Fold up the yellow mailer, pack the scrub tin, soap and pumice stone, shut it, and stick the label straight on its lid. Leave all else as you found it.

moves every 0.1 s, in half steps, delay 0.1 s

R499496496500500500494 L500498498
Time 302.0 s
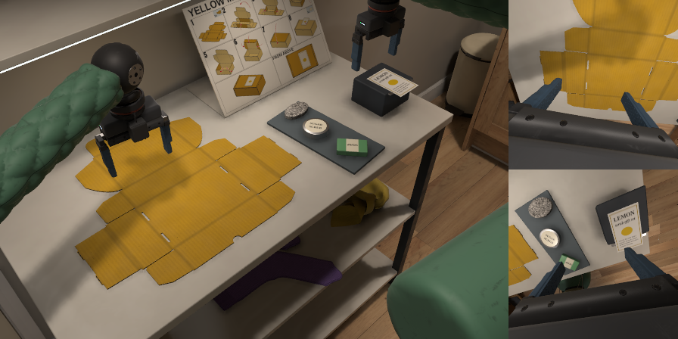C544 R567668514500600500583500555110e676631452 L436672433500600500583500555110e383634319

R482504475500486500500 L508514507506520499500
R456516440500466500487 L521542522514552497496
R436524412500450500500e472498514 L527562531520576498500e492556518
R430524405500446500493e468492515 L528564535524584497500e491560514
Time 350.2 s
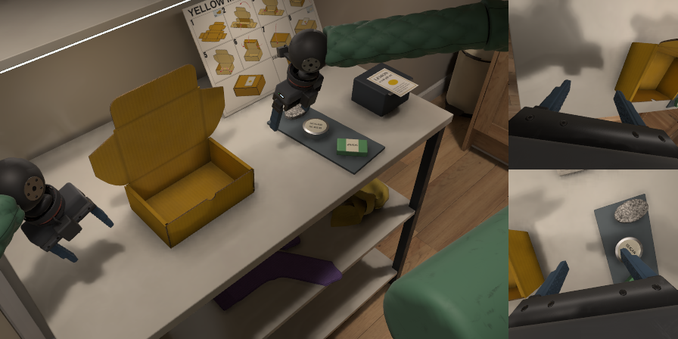C544 R519691491485597520575498567099e653622460 L415689397526594523570465562080e372657262

R573530546488500490500e529530500
R554534531488500490500
R530524516492500493500 L500498498
R511510506
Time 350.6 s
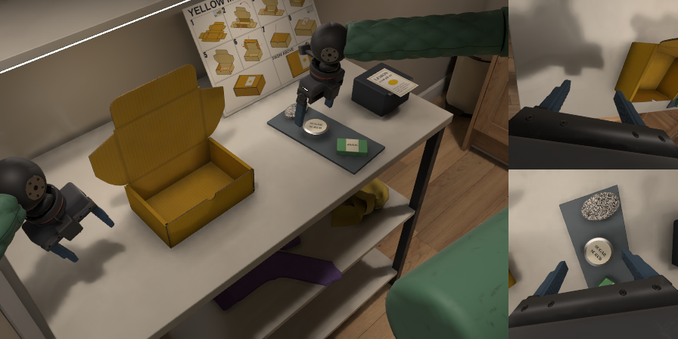C544 R531696499490599512574499567099e658627459 L415689397525594523570466563080e372657262

hold
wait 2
R502498498
hold
R503496495 L502500498
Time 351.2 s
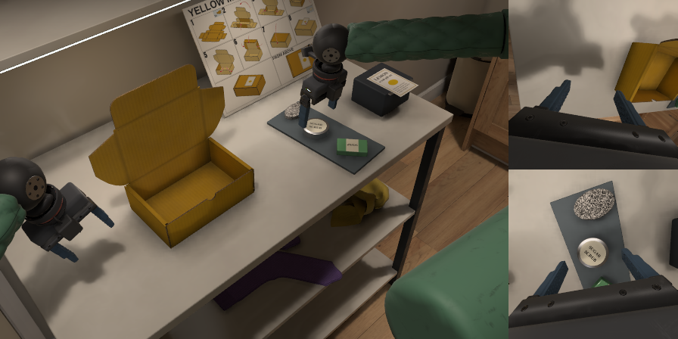C544 R533698500491599511574499567099e659628459 L415689397525594523570466563080e372657262

hold
hold
hold
R502526500
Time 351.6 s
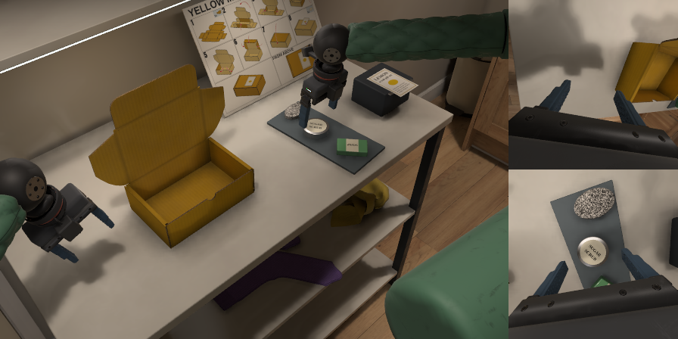C544 R533698499491599511574499567099e659627459 L415690397525594523570466563080e372658262

R504552499
R504560499e486520513
R502542500e486514511
R502524498e486508509 L502496498
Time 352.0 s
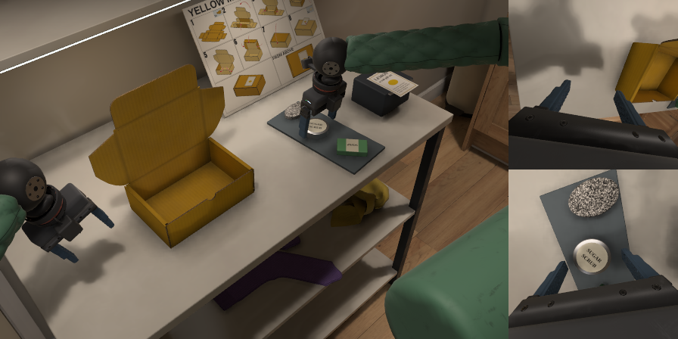C544 R533708499491599511574499567099e659631461 L415690397525594523570466563080e372657262

Re487506507
hold
R502496498500500500463
hold
hold
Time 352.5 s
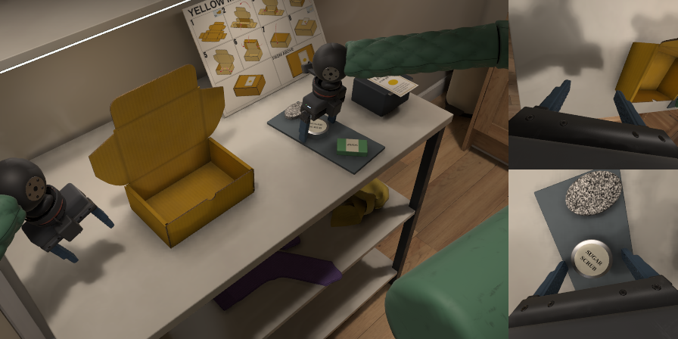C544 R533709499492599511574499567094e659631461 L415689396525594523570466563080e372657262

hold
hold
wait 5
R500496500
R500484500
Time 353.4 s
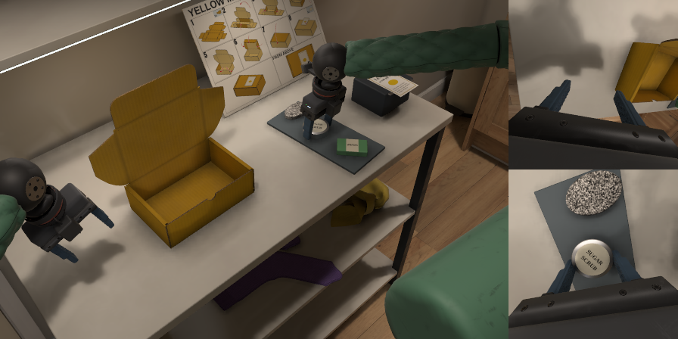C544 R533709499492599511574499567068e658631461 L415690396525594523570466563080e372657262

R502468500
R502442498
R502430498e493478495
R502446498e489482498
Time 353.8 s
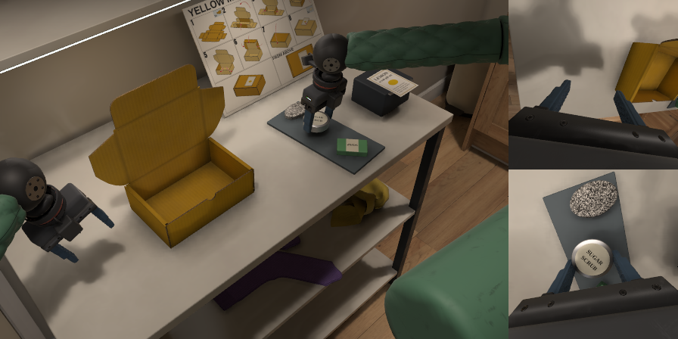C544 R533700499491599511574499567068e659629460 L415689397525594523570466563080e372657262

Re488492503
hold
hold
hold
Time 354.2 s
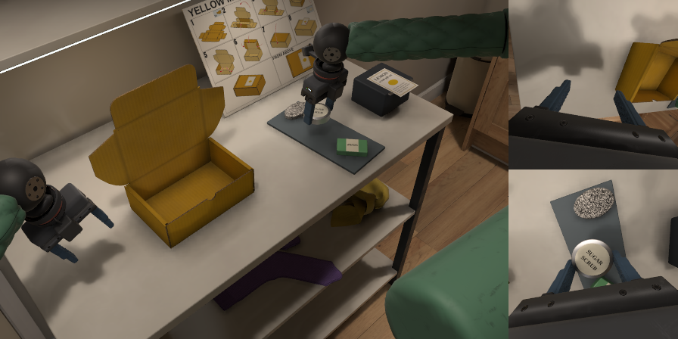C544 R533697499492599511574499567068e659627459 L415690397525594523570466563080e372657262

hold
R472478473
R442462449e443468510
R419462429e423458513
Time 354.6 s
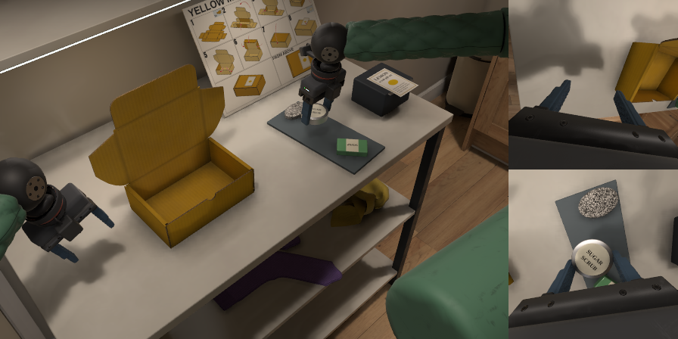C544 R529695496491599511574499567068e658627460 L415689397525594523570466563080e372657262

R417474426e419464513
R414482422e413470515
R411484421e407470514
R414484422e406472510
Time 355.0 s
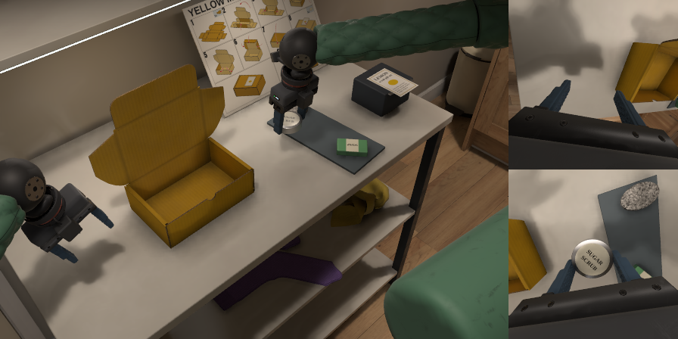C544 R512690481492599511574498567068e643618461 L415690396525594523570466563080e372658262

R414484422e404472509
R411484421e399474505
R411484421e396476502
R414486422e397480498
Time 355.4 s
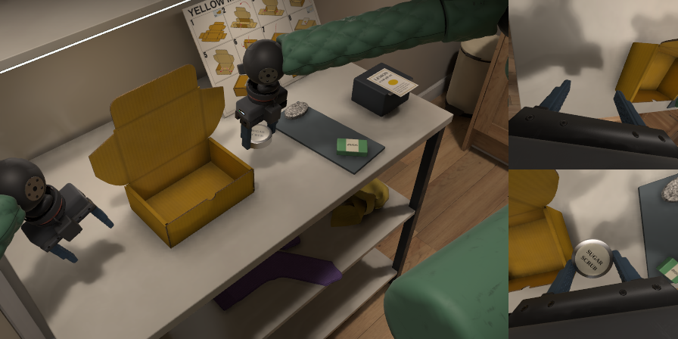C544 R493688465492599511574498567068e625611462 L415690396525594523570466563080e372657262

R413486421e394480494
R416486424e396480490
R414490422e393486488
R417500426e393494488
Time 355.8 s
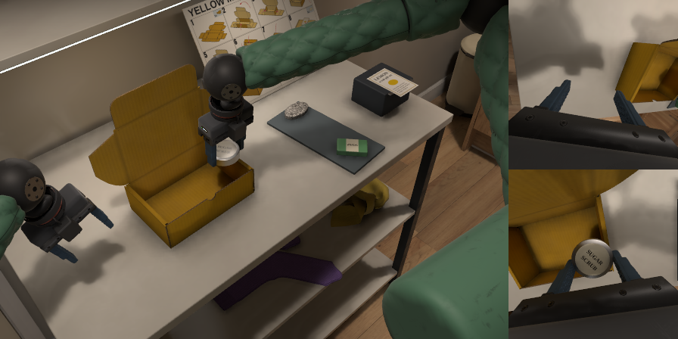C544 R475685449492599511574499567068e605605460 L415690396525594523570466563080e372657262

R429518436e404504490
R457548460e429520501
R486574485e458536513
R504584499e474546520
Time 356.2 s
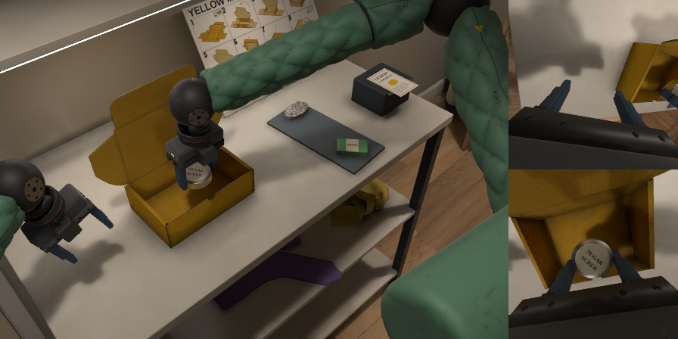C544 R462694438492599511574499567068e586606459 L415690396525594523570466562080e372657263

R504582501e473544518
R502562500e474536514
R502546498e478530511
R503524497e485522507
